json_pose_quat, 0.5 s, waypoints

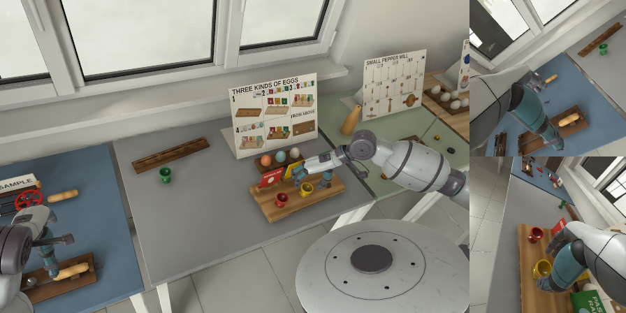R 596 -319 98, 2 0 -100, 48 88 1, 60, tips 21 18 153, 30 98 155, 6 98 155. L 579 507 261, 0 0 -100, -100 0 0, 119, tips 21 14 152, 30 -130 154, 6 -130 154. Base. Camera 110 312 1022, 57 -34 -75, -41 -91 10
{"right": {"position": [0.596, -0.319, 0.098], "rotation": [0.009, 0.249, 0.968, 0.005], "gripper": 0.060, "thumb": [0.021, 0.018, 0.153], "index": [0.030, 0.098, 0.155], "middle": [0.006, 0.098, 0.155]}, "left": {"position": [0.579, 0.507, 0.261], "rotation": [0.000, -0.707, 0.707, 0.000], "gripper": 0.119, "thumb": [0.021, 0.014, 0.152], "index": [0.030, -0.130, 0.154], "middle": [0.006, -0.130, 0.154]}, "base": [0.000, 0.000, 0.000]}

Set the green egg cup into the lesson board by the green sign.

{"right": {"position": [0.616, -0.277, 0.152], "rotation": [0.013, 0.191, 0.981, 0.013], "index": [0.029, 0.099, 0.155]}}
